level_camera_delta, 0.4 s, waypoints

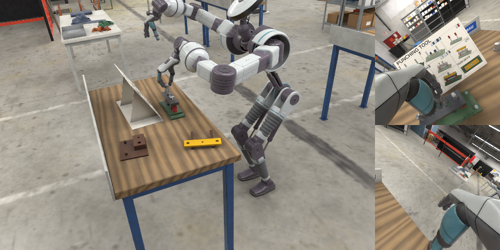R -302 561 2178, 0 100 -1, -64 1 77, 119, tips 21 -14 152, 30 130 154, 6 130 155. L -183 729 1701, 0 100 0, 93 0 36, 12, tips 22 -42 152, 34 -76 154, 9 -75 154. Base. Camera 894, -4 52 85, 100 8 0

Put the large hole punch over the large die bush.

R500499499500499500500t500500500i500500500m500500500 L500510500500500500488t503471489i497516494m499514494 B500500500
